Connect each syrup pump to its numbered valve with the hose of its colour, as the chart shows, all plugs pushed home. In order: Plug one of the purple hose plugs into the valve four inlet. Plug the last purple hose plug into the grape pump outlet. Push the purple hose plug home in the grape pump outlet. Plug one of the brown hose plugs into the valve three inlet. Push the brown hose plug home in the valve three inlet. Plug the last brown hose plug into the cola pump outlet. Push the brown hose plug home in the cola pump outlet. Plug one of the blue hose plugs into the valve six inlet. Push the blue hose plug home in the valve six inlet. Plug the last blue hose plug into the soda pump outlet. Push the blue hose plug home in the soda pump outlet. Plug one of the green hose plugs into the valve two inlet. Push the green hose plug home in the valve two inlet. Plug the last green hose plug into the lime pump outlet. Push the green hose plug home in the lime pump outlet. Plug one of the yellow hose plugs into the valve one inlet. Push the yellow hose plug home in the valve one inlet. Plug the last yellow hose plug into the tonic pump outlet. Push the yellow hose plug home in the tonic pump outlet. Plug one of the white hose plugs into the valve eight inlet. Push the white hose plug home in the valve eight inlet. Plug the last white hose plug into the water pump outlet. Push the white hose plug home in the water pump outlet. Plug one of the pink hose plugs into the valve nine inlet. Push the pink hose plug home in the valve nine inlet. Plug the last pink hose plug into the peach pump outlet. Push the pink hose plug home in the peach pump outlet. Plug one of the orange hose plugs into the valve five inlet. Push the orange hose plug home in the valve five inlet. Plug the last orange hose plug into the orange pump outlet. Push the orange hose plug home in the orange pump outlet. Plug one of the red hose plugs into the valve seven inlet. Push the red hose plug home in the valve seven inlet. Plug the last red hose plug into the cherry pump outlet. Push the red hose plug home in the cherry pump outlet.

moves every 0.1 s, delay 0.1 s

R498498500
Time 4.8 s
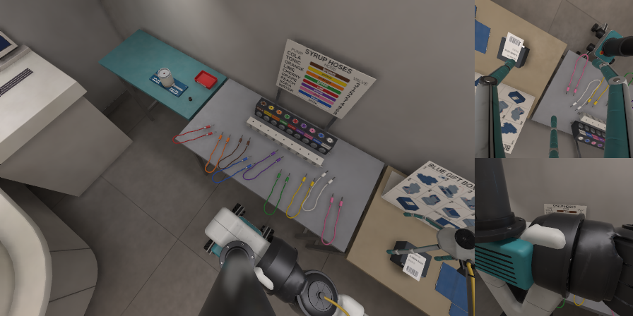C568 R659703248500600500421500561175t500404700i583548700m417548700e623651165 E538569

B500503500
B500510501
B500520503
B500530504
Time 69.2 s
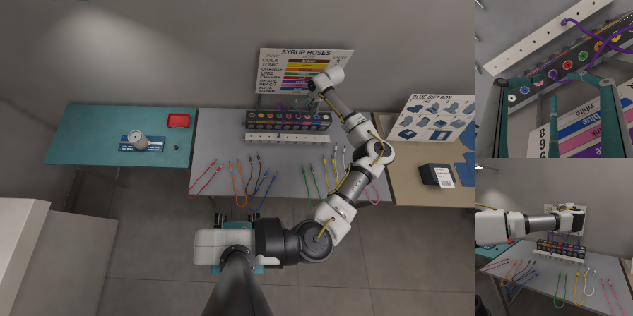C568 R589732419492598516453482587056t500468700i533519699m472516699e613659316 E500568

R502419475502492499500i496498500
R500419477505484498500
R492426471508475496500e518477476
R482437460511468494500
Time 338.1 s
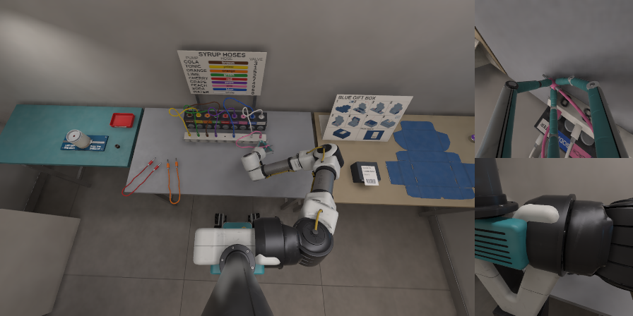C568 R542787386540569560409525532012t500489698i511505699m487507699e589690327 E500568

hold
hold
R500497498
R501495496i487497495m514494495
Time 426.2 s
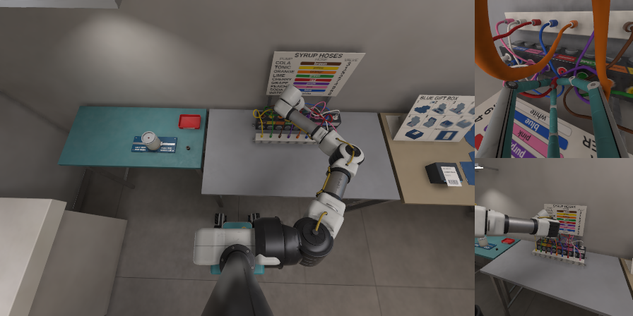C568 R589748425543585530417525549012t500488698i511507699m490505699e601681322 E500568

hold
hold
hold
R502500500497500502500e498496503
R504502502494500504500e495494506
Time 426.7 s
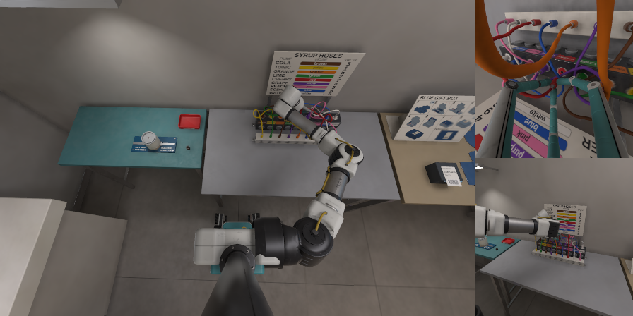C568 R589748425544585529417526549012t500488698i511507699m490505699e600681323 E500568

R505503504492500506500
R505504504492500506500
R503504502
R501506500
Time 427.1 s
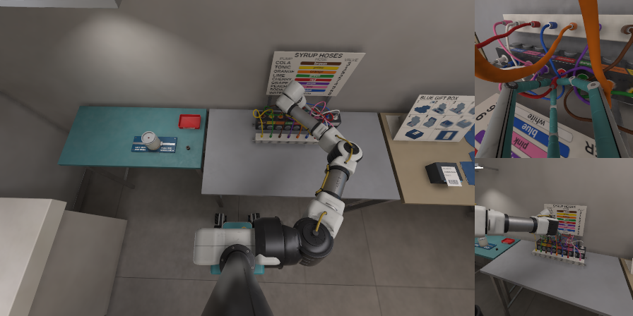C568 R591749426539589523415525547012t500488698i511507699m490505699e599679325 E500568

R500506499
R500506499
R499504499
R499502499
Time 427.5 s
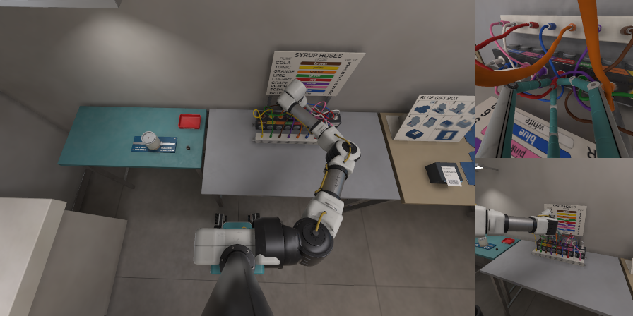C568 R591752426538590521415525546012t500488698i511507699m490505699e598679325 E500568

Rt500510497i488492495m514493495
Rt500511496i486491494m516492493
Rt500513496i484490494m518491493
hold
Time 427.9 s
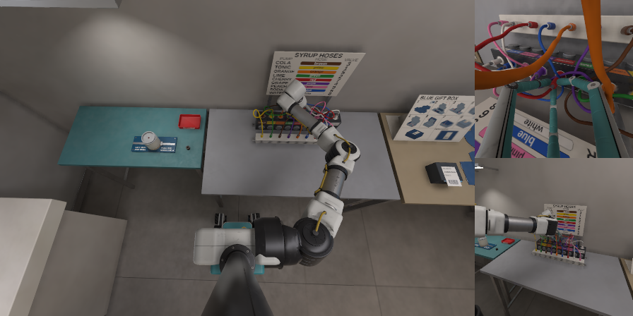C568 R591752426538590521415525546011t500488698i511507698m490505699e597679325 E500568

R499501499t500516494i480488491m522489490
R499504499t500517493i478487490m523488489
R498508499
R498510498
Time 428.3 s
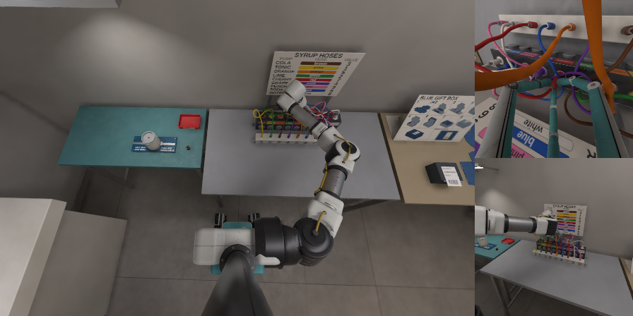C568 R591753426537590521415525546011t500489698i511507698m490504698e597680326 E500568

R499508498t500515495i481488492m521489491
Rt500517494i478487491m523488490
R500507499
hold
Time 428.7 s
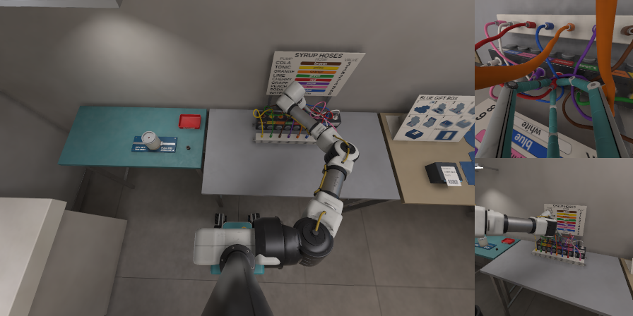C568 R591754427538590521415525547010t500488698i510506698m490503698e597681326 E500568

hold
hold
hold
R500501499
R500498499
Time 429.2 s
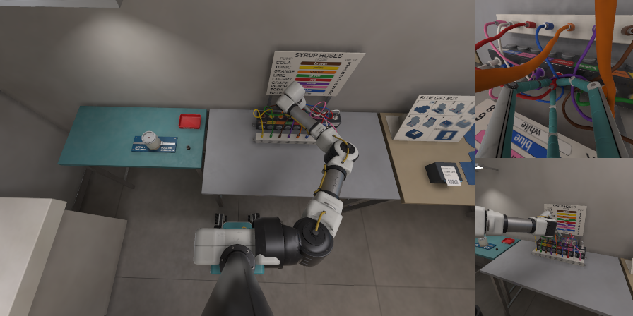C568 R591754427538590521415525546010t500488698i510507698m490503698e597681326 E500568

R500497499
hold
hold
hold
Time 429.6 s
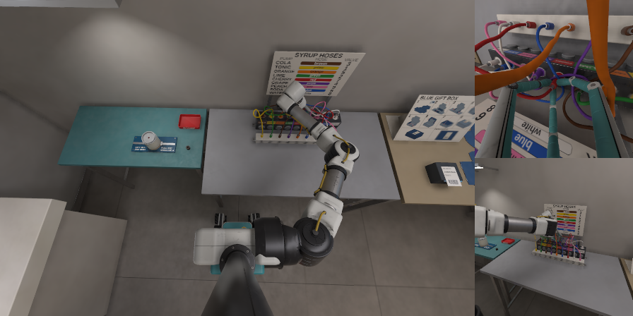C568 R591754426537590521415525546011t500488698i510507698m490504698e597680325 E500568

R499499499t500515495i481488492m521490491
R499499500499500501500t500506498i491494496m511496496
R501500501497500507500t500496501i502500500m498503500
R503501502494500513500t500493501i506503501m494506501
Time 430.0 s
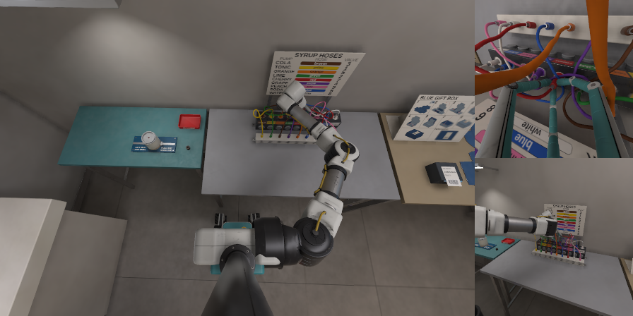C568 R591754426537591520415524546012t500488698i511507698m489504699e597680326 E500568

R504502502492501518500t500493502i507503502m494506501
R504502502491501520500t500494501i507503502
R501501501494500515500t500496501i505503502m499501500
hold
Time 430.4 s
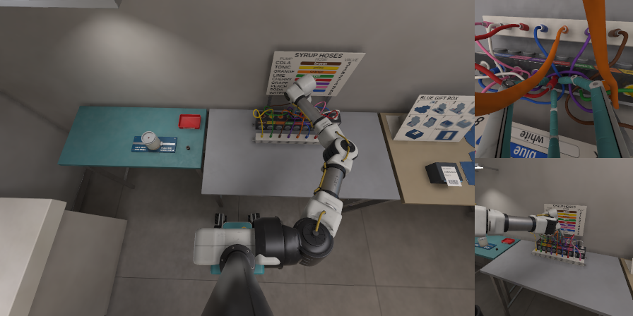C568 R591755427519598511412512545025t500481699i516509699m483510700e595679327 E500568

R499499498499500503500i503502501
hold
hold
Ri502501500
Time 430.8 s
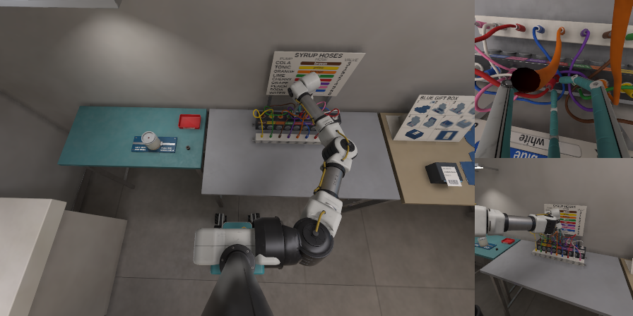C568 R591755427514599510411508545027t500480699i517510700m484510699e594678328 E500568

hold
Ri501501500
R500499498501500501500
R503497497502500506500
R506494495504500510500t500499500
R506494495503500509500
Rt500499501
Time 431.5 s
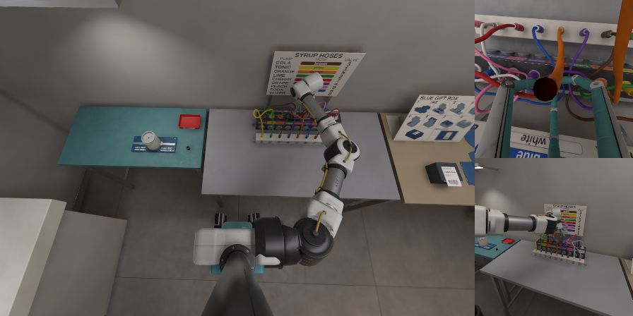C568 R592755426508599512411501545026t500481699i517510699m484510699e599678325 E500568

hold
R499499499i500500501
hold
hold
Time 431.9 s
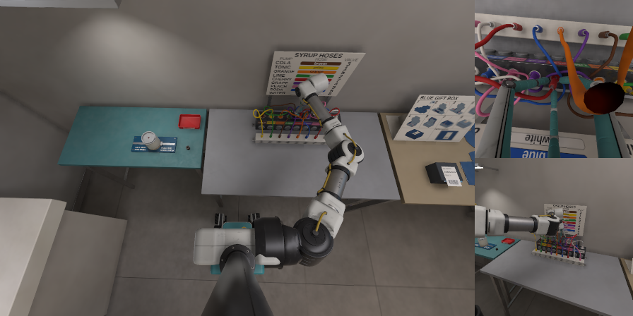C568 R592754426505599513411498545025t500481700i517510700m484510699e599678324 E500568

Ri501500500
Rt500503500i497498499m502498500
Rt500505500i495497499m504497500
Rt500505500
Rt500505500i496498500m504498500
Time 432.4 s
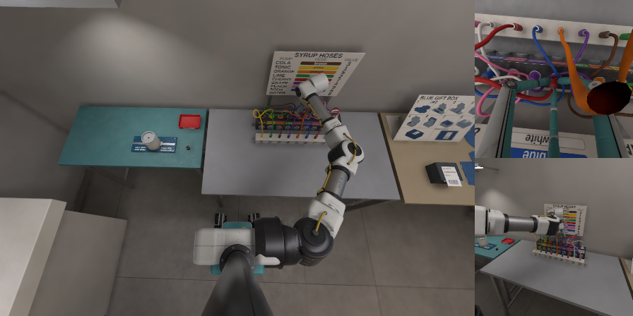C568 R592754426505599513411498545018t500486699i513508699m486508699e599678324 E500568

Rt500499500i501500500m504498500
Rt500499500m501500500
Rt500505498i495497498m505497498
Rt500510497i489494496m510494496
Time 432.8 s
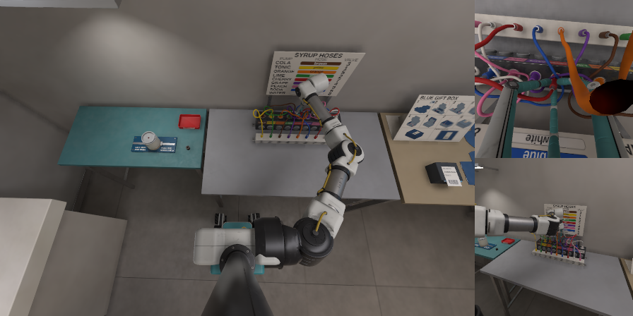C568 R592754426505599513411498545014t500487699i512507699m488507700e599678324 E500568

Rt500510497i488493496m512493495
Rt500508498i491494497m509494496
hold
hold
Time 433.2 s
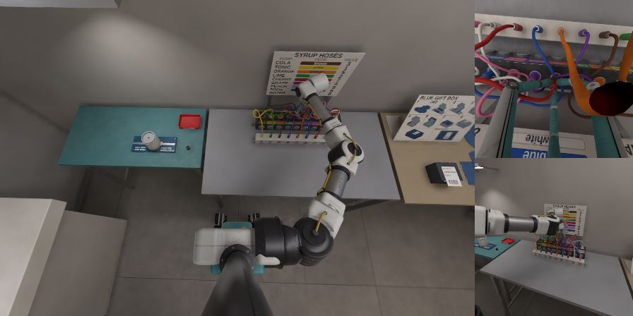C568 R592754426505599513411498545011t500489699i510507699m489507699e599678324 E500568

Ri490494496m510494496
Rt500509497i489493496m511493496
Rt500508497i490494496m510494496
Rt500507498i491494497m509494497
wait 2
R497499499501500497500
